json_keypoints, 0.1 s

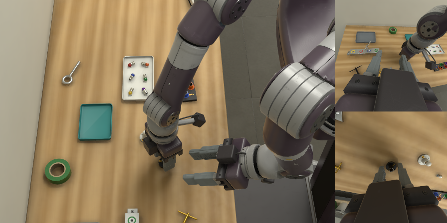R 418 130 876, 0 0 -100, 49 -87 0, 36. L 354 242 1042, 84 -21 -50, -25 -97 -1, 50. Camera 402 792 2088, 0 -55 -83, -100 2 -2
{"right": {"points": [418.0, 130.0, 995.6, 404.3, 154.3, 875.6, 431.7, 105.5, 875.6]}, "left": {"points": [253.2, 267.8, 1102.0, 345.0, 208.2, 1041.4, 362.8, 276.4, 1042.4]}}

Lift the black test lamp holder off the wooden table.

{"right": {"points": [418.1, 130.0, 996.5, 410.5, 142.8, 876.5, 425.2, 116.7, 876.5]}, "left": {"points": [253.3, 267.9, 1101.9, 345.0, 208.3, 1041.3, 362.9, 276.5, 1042.3]}}
